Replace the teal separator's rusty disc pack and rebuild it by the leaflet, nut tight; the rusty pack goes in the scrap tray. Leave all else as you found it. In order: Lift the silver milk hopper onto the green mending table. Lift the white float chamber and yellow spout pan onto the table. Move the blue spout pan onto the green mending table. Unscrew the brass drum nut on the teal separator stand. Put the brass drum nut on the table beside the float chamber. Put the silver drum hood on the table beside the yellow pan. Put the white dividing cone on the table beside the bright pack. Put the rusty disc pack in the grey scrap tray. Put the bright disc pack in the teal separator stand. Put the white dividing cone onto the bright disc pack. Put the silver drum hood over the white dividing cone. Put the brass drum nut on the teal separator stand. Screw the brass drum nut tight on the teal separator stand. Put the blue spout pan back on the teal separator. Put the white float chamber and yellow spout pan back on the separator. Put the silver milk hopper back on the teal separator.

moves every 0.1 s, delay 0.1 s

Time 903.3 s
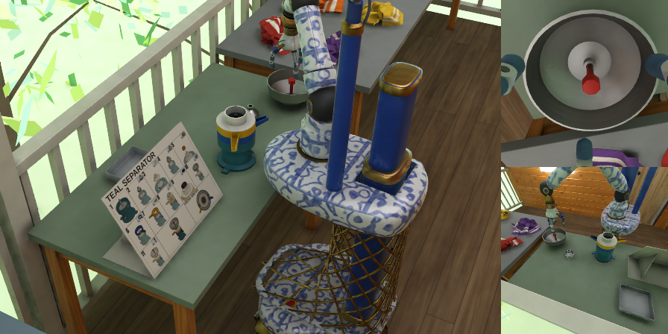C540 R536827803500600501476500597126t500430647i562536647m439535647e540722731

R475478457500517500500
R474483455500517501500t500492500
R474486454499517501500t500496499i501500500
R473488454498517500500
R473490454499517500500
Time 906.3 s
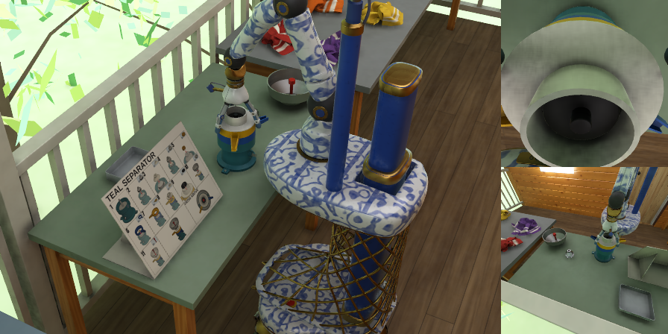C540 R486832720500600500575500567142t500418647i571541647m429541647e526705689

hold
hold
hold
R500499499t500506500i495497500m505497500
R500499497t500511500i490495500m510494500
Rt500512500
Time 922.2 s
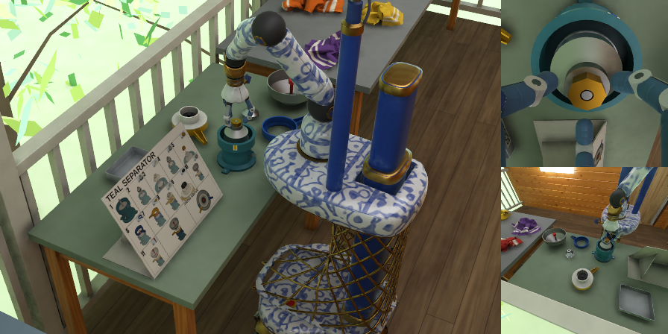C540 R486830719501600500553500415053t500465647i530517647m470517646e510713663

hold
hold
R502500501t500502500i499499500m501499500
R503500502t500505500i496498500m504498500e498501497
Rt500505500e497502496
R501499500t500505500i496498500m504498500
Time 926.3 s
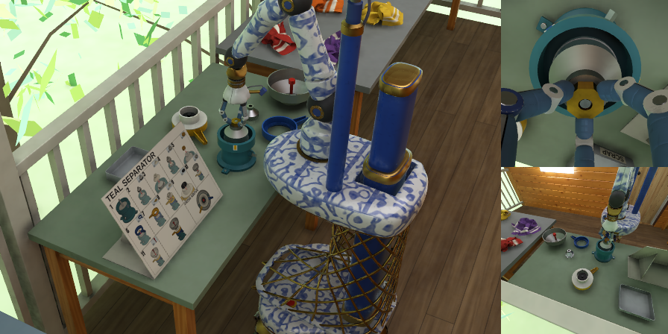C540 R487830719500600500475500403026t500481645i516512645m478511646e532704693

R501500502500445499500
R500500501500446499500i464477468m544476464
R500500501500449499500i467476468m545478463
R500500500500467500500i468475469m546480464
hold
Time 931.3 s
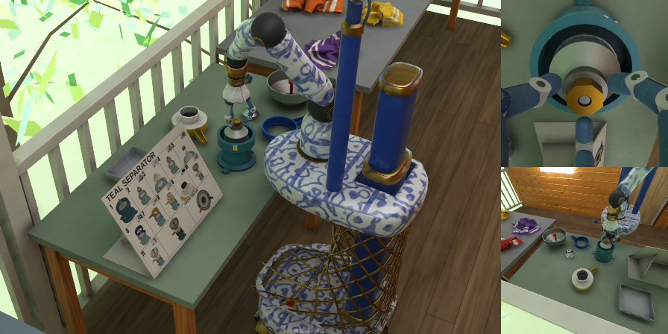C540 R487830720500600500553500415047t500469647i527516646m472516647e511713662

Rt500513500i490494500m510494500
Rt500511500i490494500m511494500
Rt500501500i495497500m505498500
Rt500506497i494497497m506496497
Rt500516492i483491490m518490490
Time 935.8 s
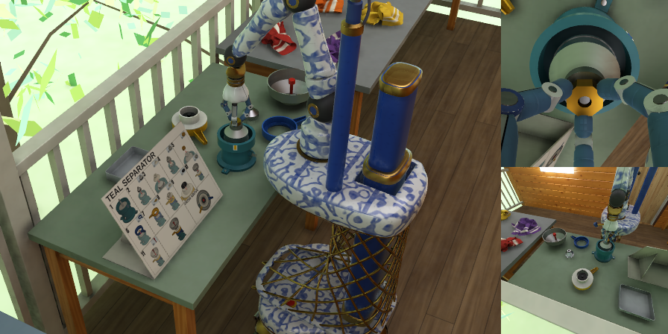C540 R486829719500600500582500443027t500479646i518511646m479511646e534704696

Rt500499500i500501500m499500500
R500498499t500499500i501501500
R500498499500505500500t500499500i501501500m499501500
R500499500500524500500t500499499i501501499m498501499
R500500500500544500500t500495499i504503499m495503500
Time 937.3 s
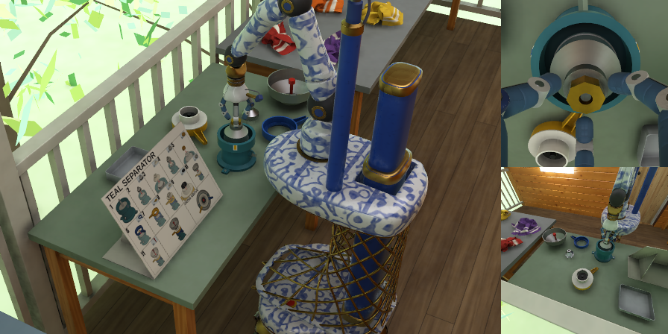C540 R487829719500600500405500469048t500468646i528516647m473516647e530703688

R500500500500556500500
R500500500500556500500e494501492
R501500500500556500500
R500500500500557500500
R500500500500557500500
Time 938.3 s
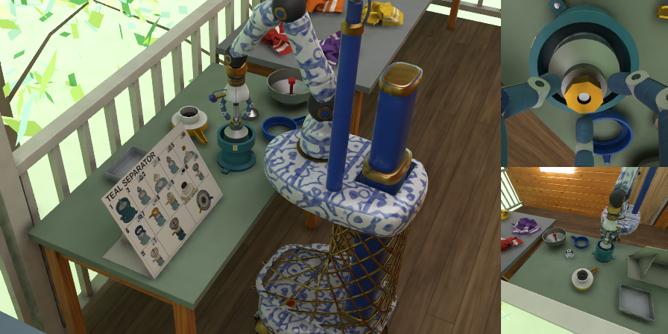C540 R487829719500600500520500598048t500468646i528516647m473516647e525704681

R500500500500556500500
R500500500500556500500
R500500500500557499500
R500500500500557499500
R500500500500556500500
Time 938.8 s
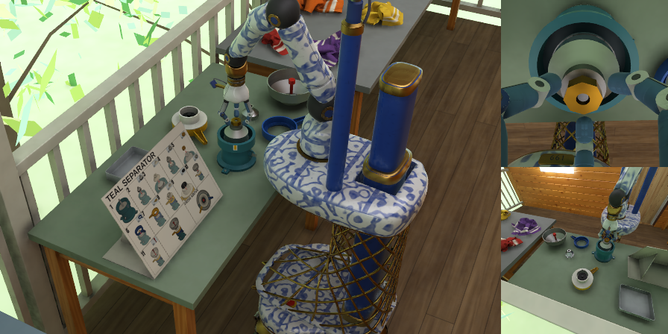C540 R487829719500600500595500532048t500468646i528516647m473516647e520706675

R501500500500556500500
R500500500499556500500e487508483
R500501500499556500500
R500500500500556500500
R500500500500553499500e484512479
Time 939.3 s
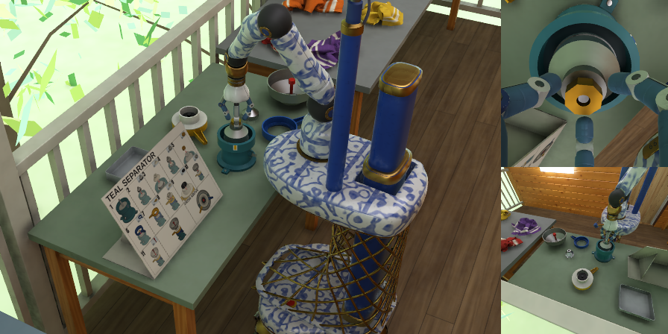C540 R487829720500600500576500434048t500468646i528516647m473516647e514710666

R499500500500534500500
R499500500500512500500
hold
hold
Rt500502500i497498500m502499500
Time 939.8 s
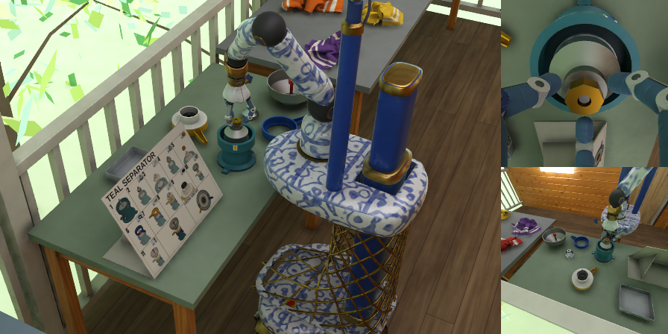C540 R487830720500600500553500415048t500468646i528516647m473516647e511712663

Rt500508500i492496500m507496500
Rt500512500i489494500m510494500
Rt500512500i489494500m511494500
Rt500502499i496498498m504498498
Rt500507496i490494494m512493494
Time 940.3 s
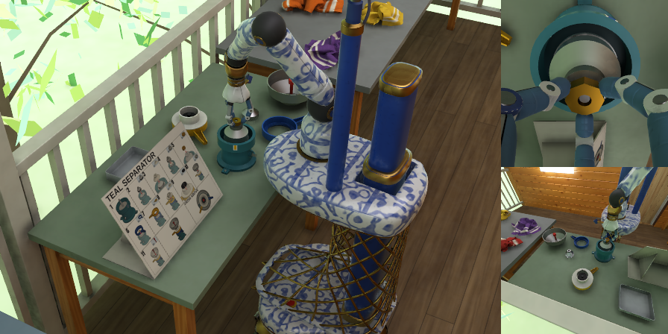C540 R487829720500600500553500415031t500477647i520512648m479512648e511712663

Rt500513492i482489488m520488488
Rt500517491i478487486m524486486
R500499501500496500500m523487486
R501499501500477500500t500513494i482490490m520489489
R501499501500456500500
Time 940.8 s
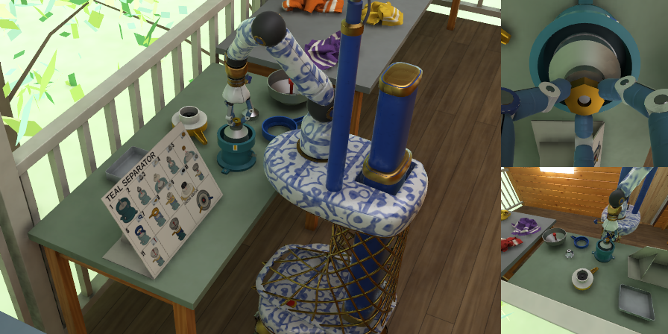C540 R487830719500600500564500423028t500478645i518512646m479511646e512711664

R501499500501446500500t500514493i482488489m522489488
R500499500501444500500t500517492i480487487m524488486
R500499500500443500500t500519491i477485486m527487484
R501498501500443500500t500520490i476485484m528486483
R501498501500443501500
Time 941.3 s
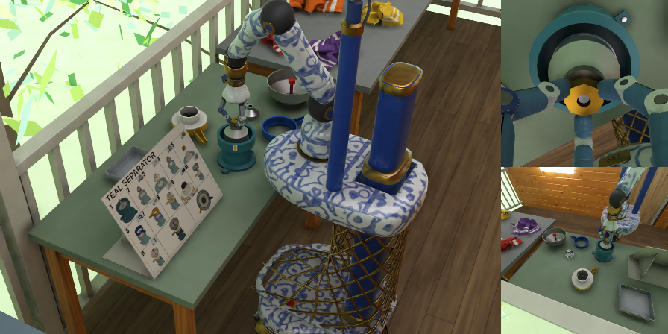C540 R487830719501600500599499515028t500478645i518511645m480510646e519707673

R501499500500443501500
R501498500500444500500
R501498500501444500500
R501498500500444501500
R501498500500443500500
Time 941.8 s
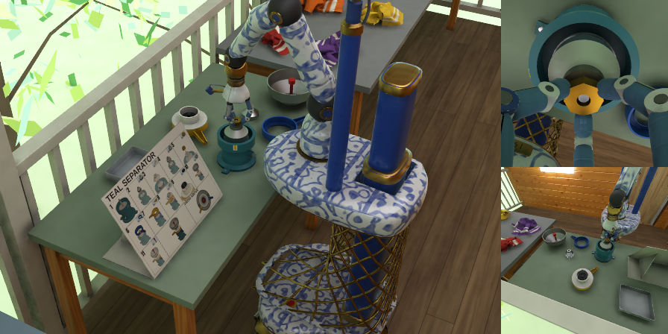C540 R487830719500600500537500593028t500478645i519510645m480510646e524705680

R500498500500444500500
R500498500500443500500
R501498500500443500500
R501498500500443500500
R501498500500444500500
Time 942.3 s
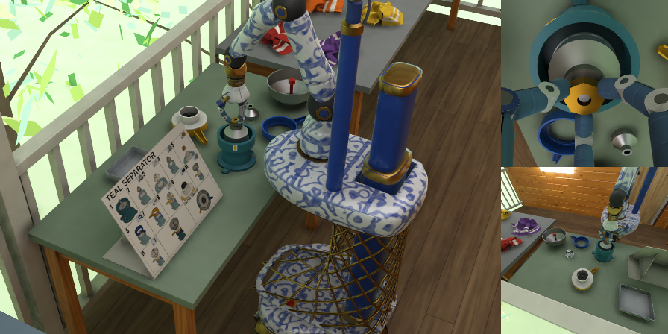C540 R487829719500600500438500578028t500478645i519510645m481511646e527704684

R501498500500444500500
R501498500500444500500
R501498500500443500500
R501498500500443500500
R501498500500443500500
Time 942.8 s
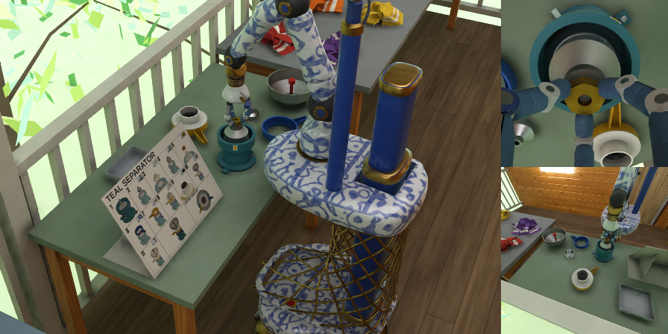C540 R486829719500600500401500486028t500478645i519511645m481511646e529704688

R501498501500444500500
R501498500500444499500
R501498500500443499500
R501498501500443500500
R501498501500444500500
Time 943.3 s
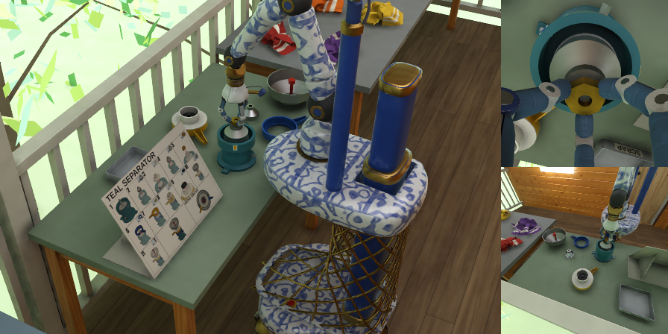C540 R486829719500600500463500407028t500479645i519511645m481511646e531703691

R501498501500444499500
R501498500500443499500
R501498500500443500500
R501498501499444500500
R501498501500448499500
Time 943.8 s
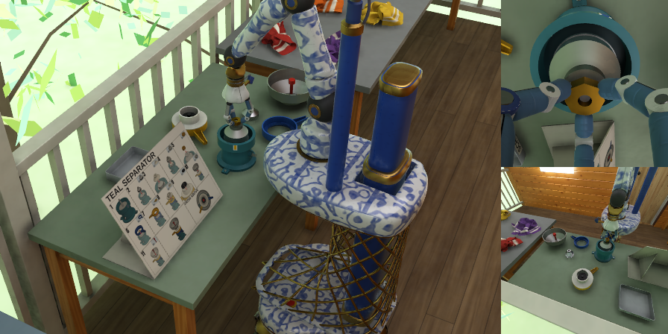C540 R486829719500600500561500421028t500478645i519511645m480511646e533704694

R501498501500466499500
hold
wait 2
Rt500510496i487492494m515493493
Rt500501500i499500500m501500500
R501497501t500499500i501500500m499500500
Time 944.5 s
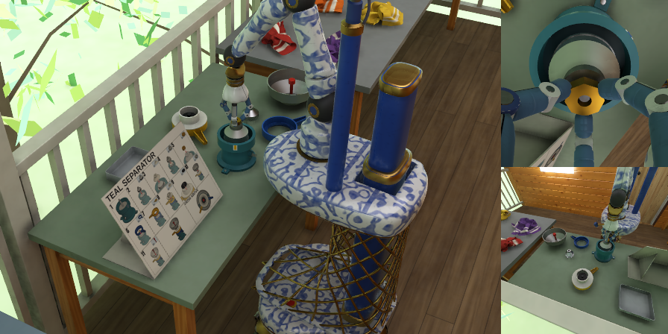C540 R486829719500600500582500443030t500478646i519512646m479511646e534704695

R501497501500504500500t500499500i501501500m499500500
R500498500500524500500t500498499i502501499m500500499e498499493
R500499500500545500500t500498499i503501499m500501499
R500500500500555500500t500494500i506503500m496503499
R500500500501556501500t500494501i506503501m495503500
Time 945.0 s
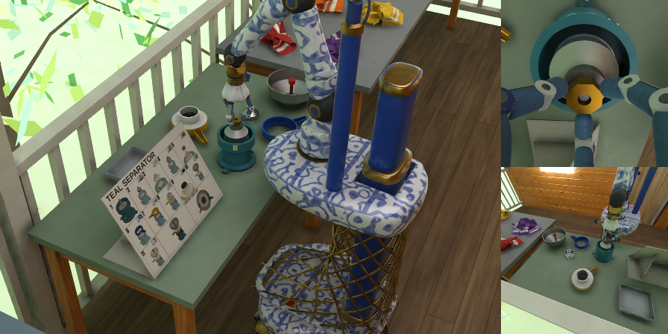C540 R486828719500600500540500408037t500474645i522513645m477513646e533703693

R500500500501556500500
R500500499500557500500m498502501
R500500500500557500500
R500500500500556500500
R500500500500556500500
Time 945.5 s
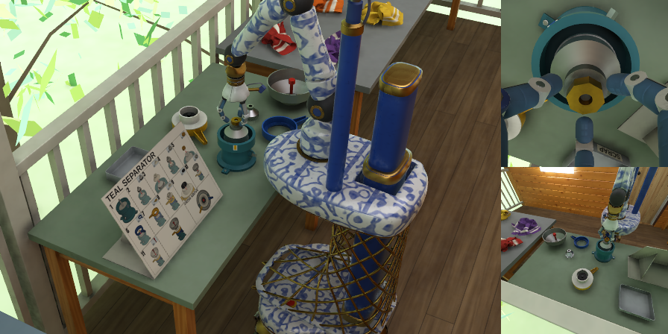C540 R487828719500600500441500419046t500469646i527515646m472516647e531703690

R500500500500556500500
R500500500500557500500
R500500500500557500500e495500491
R500499500500557500500
R500499500500556500500
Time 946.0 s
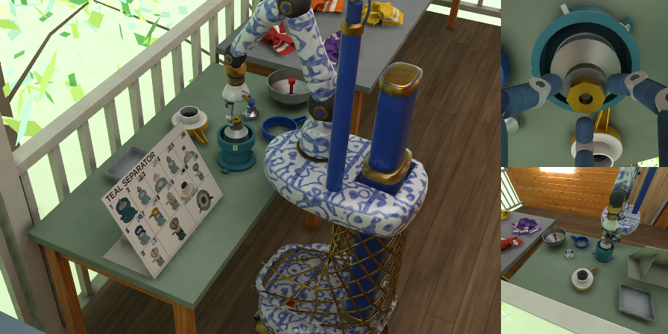C540 R487828719500600500401500510046t500469646i527515646m472516647e529704686

R501500500500556500500
R501500500500556500500
R500500500500556500500
R500500500500557500500
R500500500500557500500
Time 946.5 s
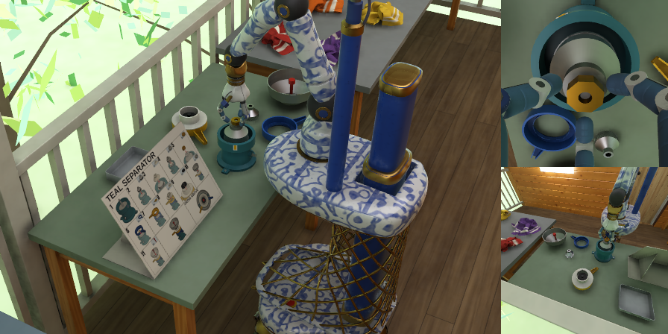C540 R487828719500600500458500591046t500469646i527515646m472516647e527704683

R501500500500557500500e493501490
R500500500500556500500
R500500500500556500500
R500500500500556500500
R500500500500556500500
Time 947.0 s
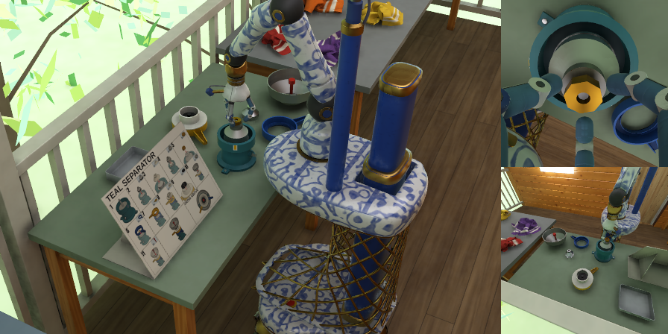C540 R487829719500600500558500582046t500469646i527515646m472516647e524705678

R500500500500556500500
R500500500500556500500
R500500500500557500500
R500500500499557500500e488506484
R501500500499556500500
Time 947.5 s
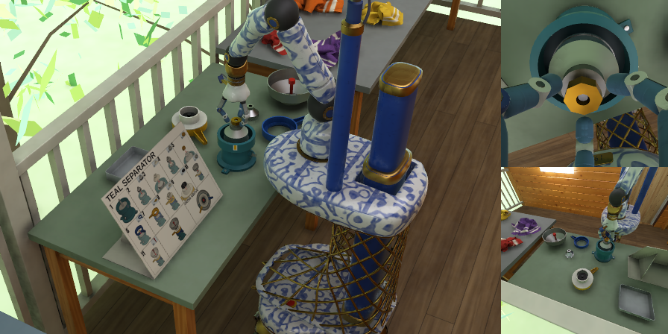C540 R487829720500600500600500491046t500469646i527515646m472516647e519707672

R500500500500556499500
R500500500500556499500
R499500500500552500500e481515476
R499500500500533500500
R499500500500512500500
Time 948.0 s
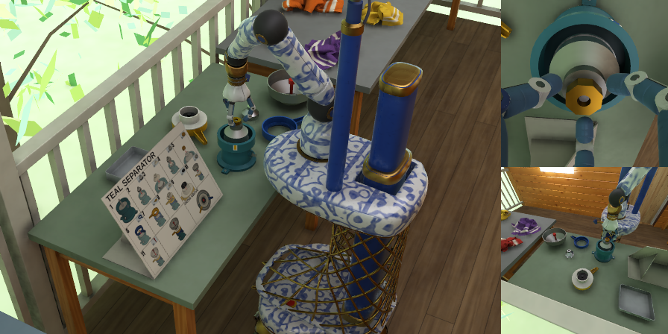C540 R487829720500600500554500416046t500469646i527515646m472516647e511712662

hold
R501500500
Rt500502500i498499500m503498500
Rt500507500i494496500m507496500
Rt500511501i490494501m511494500
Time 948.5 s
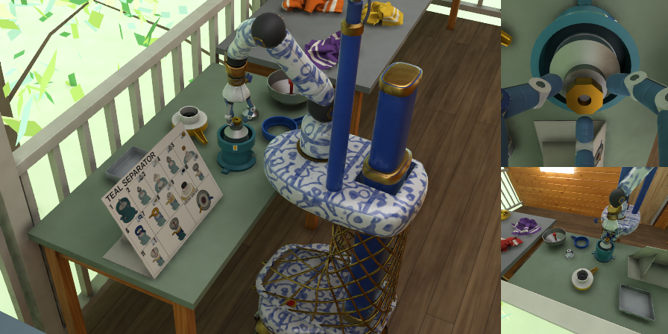C540 R487829720500600500553500415042t500471646i525514646m475515647e511713662

Rt500511501i490494501m511494500
Rt500502499i496498498m504497498
Rt500509494i487493492m514491492
Rt500518489i477487484m524486484
Rt500522488i473485482m528484481
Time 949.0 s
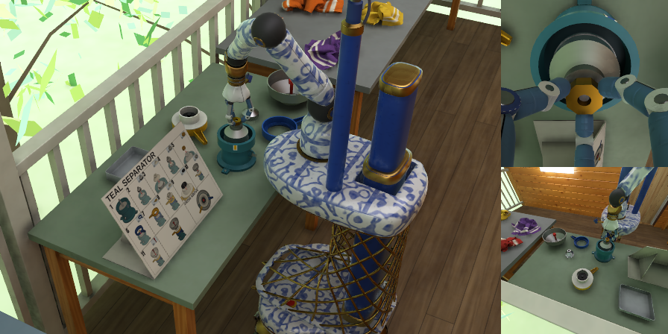C540 R487829720500600500553500415028t500478646i519510646m480511646e511713662

R500499500500496500500
R500498500500477500500t500520490i474486484
R500498500500456500500i474487484
R501498500500446500500
R501498500501444501500
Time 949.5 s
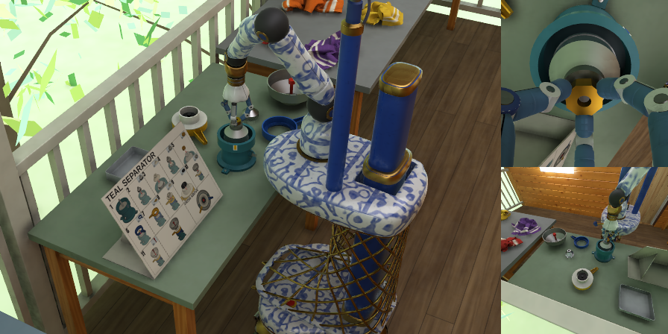C540 R487829720501600500589499454027t500478645i519510645m480511646e515709667

R501498500501444501500
R501498500500443500500
R501498500500443500500
R501498500500444500500
R501498500501443500500
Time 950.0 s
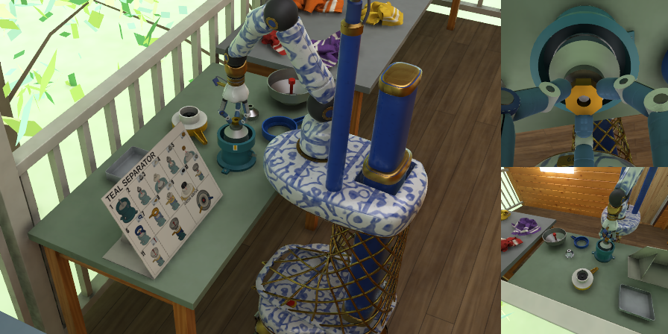C540 R487829719500600500584500554027t500478645i519510645m481511646e521706675

R501498500500443500500
R502498500500444501500
R502498500500444501500
R502498500500443500500
R502498501500443500500
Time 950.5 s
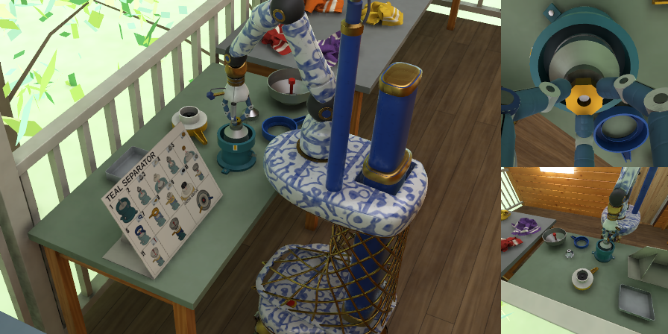C540 R486829719500600500496500600027t500478645i519510645m481511646e525704681

R502498501500444500500
R501498501500444500500
R501498501500444500500
R501498501500443500500
R501498501500444500500
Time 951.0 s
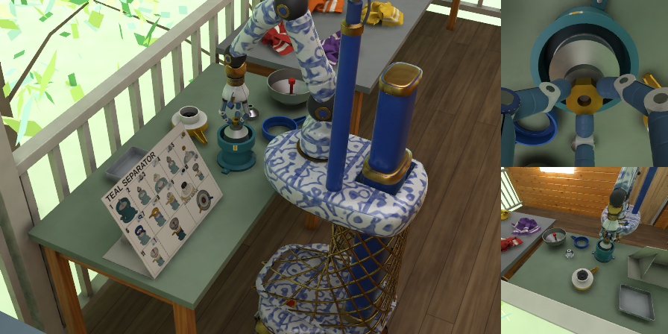C540 R486829719500600500412500547027t500478645i519510646m481511646e528704685

R501498501500443500500i473488484m526484483
R501498501500443500500
R501498501500443500500
R500498502500444500500
R500498501500444500500
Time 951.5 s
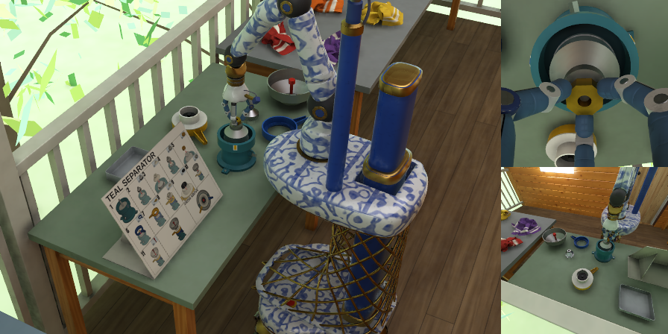C540 R487829719500600500415500447027t500479645i519510646m481511646e530703688

R500498501500444500500
R500498501500443500500
R500498501500443500500
R500498501500443500500
R500498501500444500500
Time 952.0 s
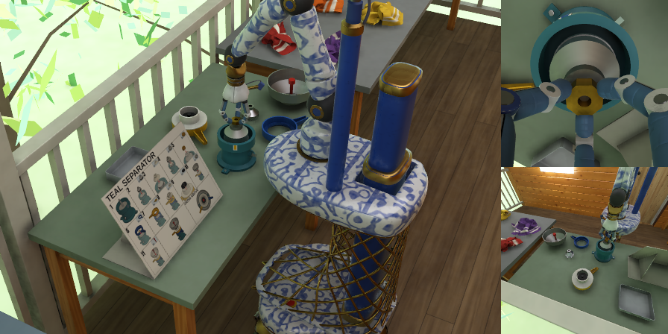C540 R487828719500600500504500400027t500479645i519511646m480511646e532703691

R500498500500444500500
R500499500500444499500
R500499500500447499500
R500498500500466500500
R500496500
